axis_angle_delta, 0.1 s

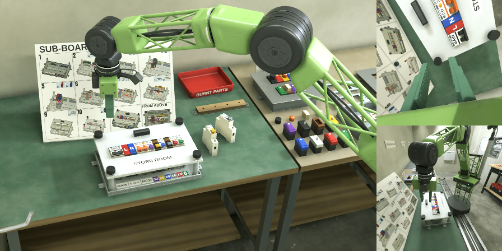R 1032 192 176, -1 0 -100, -62 78 0, 34. Base. Camera 176 1213 1165, 40 -68 -61, -84 -54 5

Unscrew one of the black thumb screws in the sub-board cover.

position: 3.4 1.2 -3.0; rotation: 0.00 -0.06 -1.00 12.5
base: 0.0 0.0 0.0
